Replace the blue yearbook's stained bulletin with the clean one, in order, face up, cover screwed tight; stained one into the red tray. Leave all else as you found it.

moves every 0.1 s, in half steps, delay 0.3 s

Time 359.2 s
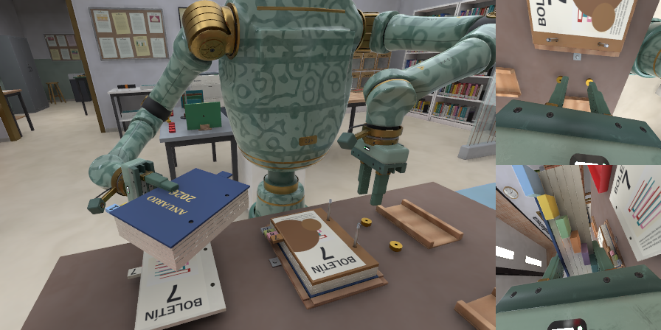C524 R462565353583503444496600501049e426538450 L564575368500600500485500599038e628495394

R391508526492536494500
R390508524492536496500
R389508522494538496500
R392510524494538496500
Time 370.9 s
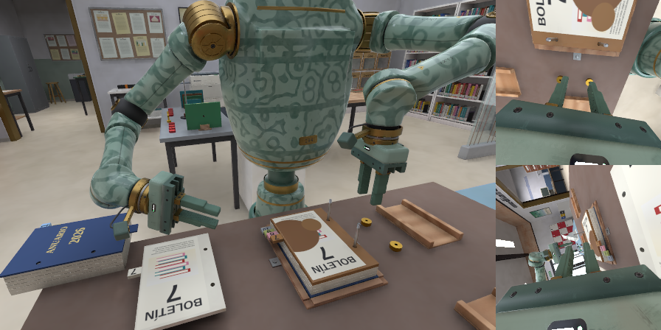C524 R487571347596524483477597503020e416537425 L564575368500600500485500599038e627495394

R556506517499464515500
R554514516497464516500
R544542513498470513500
R530570509499480509500e539534464
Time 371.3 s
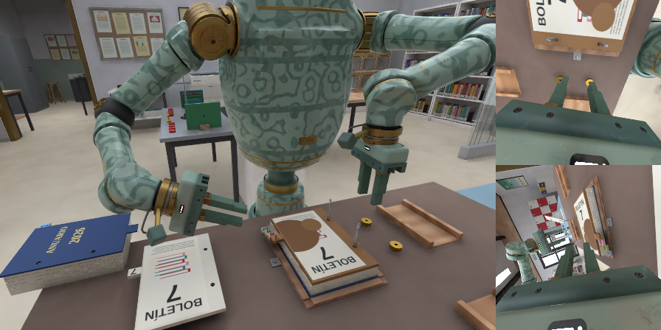C524 R499572350593534509466594495020e414534409 L564575368500600500485500599038e627495394

R515576506499490504500e538538487
R506564504
R501536502
hold
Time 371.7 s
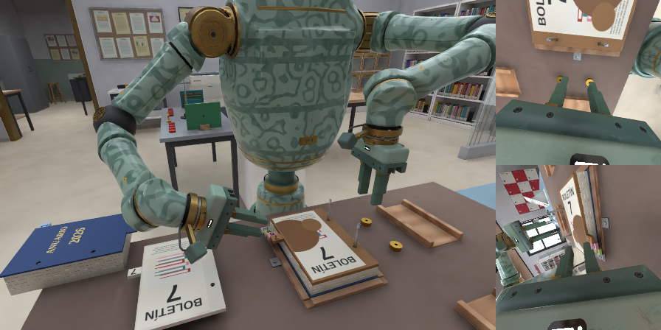C524 R507583353587542526460591487020e419537397 L564575368500600500485500599038e627495394

R500500500
hold
hold
hold
hold
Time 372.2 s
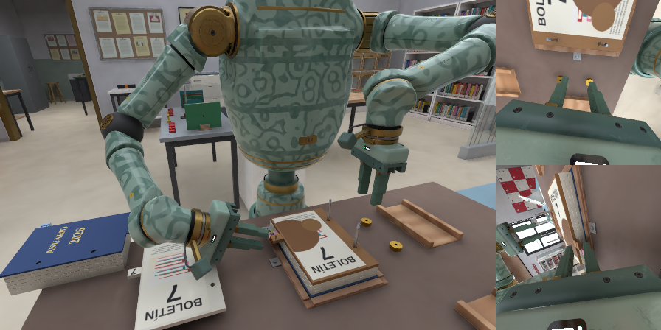C524 R507589353587542526460591487020e423541396 L564575368500600500485500599038e627495394

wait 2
R516504503 L501498502500500500540
R534508508499500498500 L501498502500500500540
R544508511 L500500500500500500535
R542506511499500498500 L497500499
R526496508503502491500 L484500495500496500500
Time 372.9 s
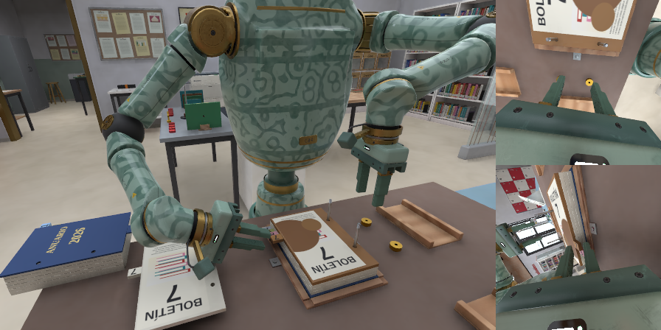C524 R509590353587542526460591487020e424541396 L564575368500600500485500599065e628495394

R512488504504502482500 L469502489500492500500
R503484501506500475500 L457502485500490500500
R504482499508500474500 L454502482500488500500
R519486500506500479500 L453502480500488500500
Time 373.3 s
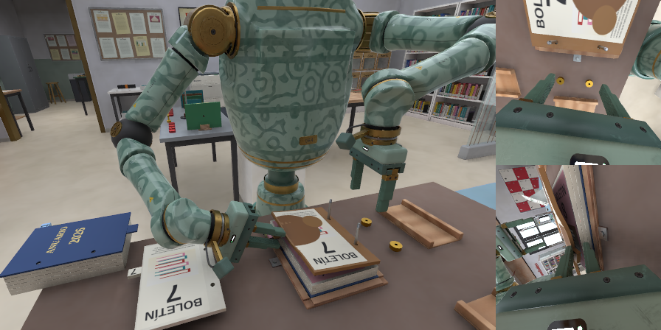C524 R516590355589538526464593488020e428545397 L562575367500600500483500599085e626495393

R536494501504500486500 L454504482500488500500
R546498491503500491500 L464506487498490501500
R546500480502500493500 L478508491498494501500
R547500482502500493500 L490510495
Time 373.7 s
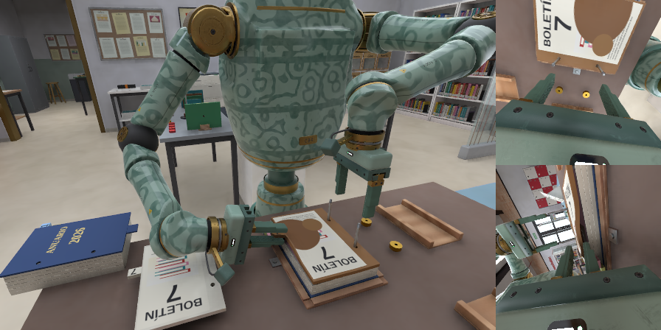C524 R519587355594522528480598492020e431548398 L553576363500600501475499597085e617496389

R546498491502500493500 L497510499
R542498501502500493500
R536498507
R523498507501500497500
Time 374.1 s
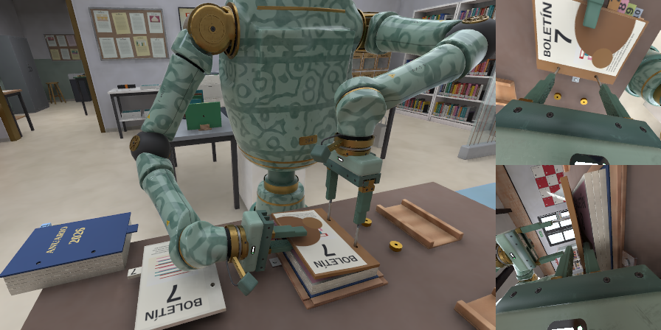C524 R529587352595516528485599494020e439552394 L548578361500600500471500596085e612498388

R508500504501500497487
R501504502
R500508500
hold
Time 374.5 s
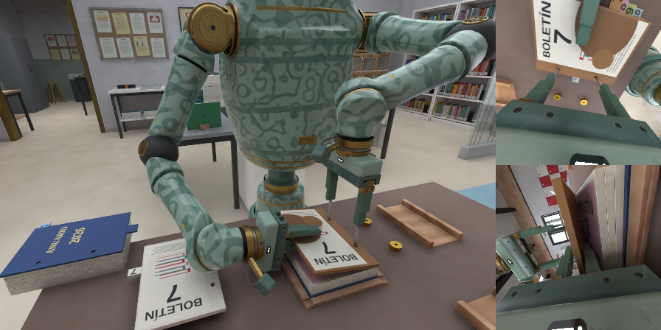C524 R535587352595512529489599495020e444554393 L548578361500600500471500596085e612499388

R501502502500500500497
R501500502500500500504
hold
hold
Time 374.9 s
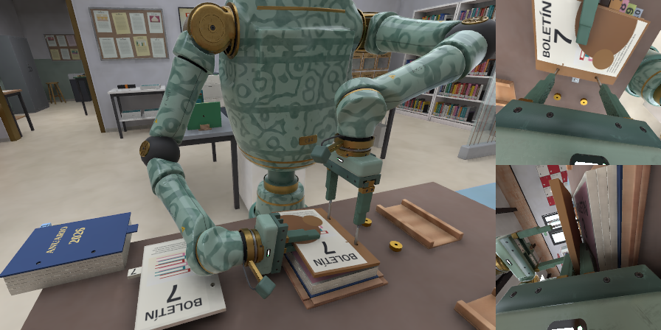C524 R535588352595512529489599495008e445555393 L548578361500600500471500596085e612499388

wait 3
R500498500
R500494500499500498500
R500490500501500496500
R500488500503500495500
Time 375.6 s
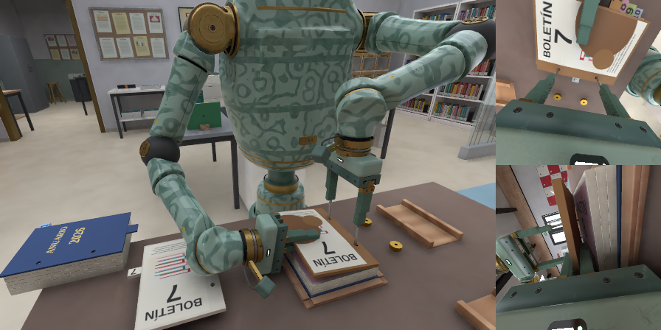C524 R535588353595512528489599495008e445555393 L548578361500600500471500596085e612499388

R500488500503500495500
R500486500500500494500
R500486500500502494500
R500488500503502495500
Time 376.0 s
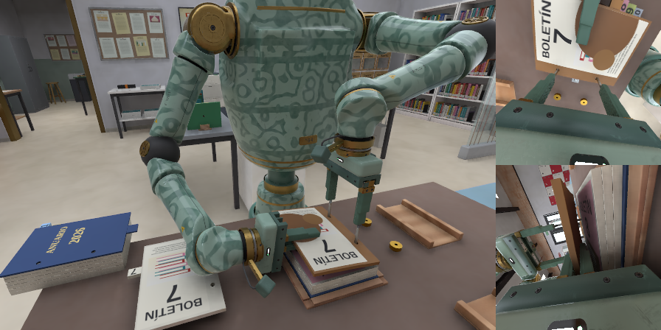C524 R535587352595509529491600496008e445555393 L548578361500600500471500596085e612499388

R500488500503500495500
R500486500503500495500
R500486500501500496500
R498488501501500496500
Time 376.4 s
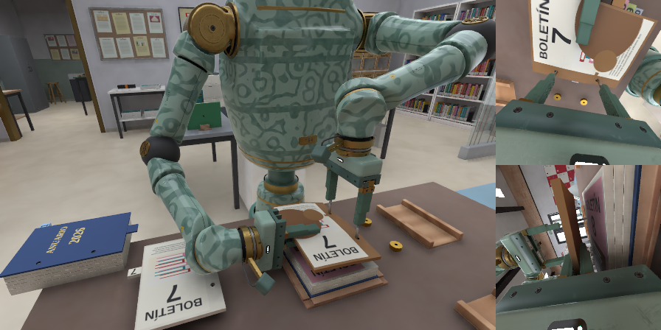C524 R535584352596505528495600497008e445555394 L548578361500600500471500596085e612499388

R498488501500500494500
R500486500
R500502500500500500500 L500500500500500500500
hold
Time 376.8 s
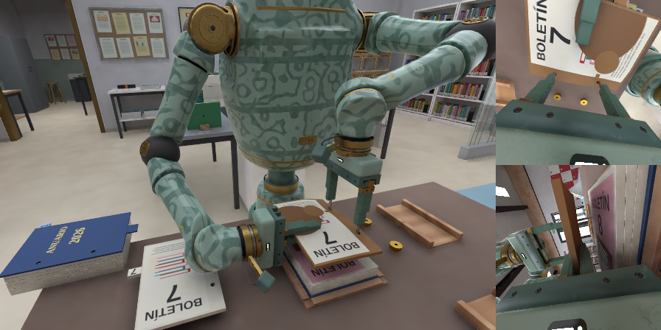C524 R535582353596502528498600498008e445555394 L548578361500600500471500596085e612499388

hold
R500498500502500499500
hold
hold
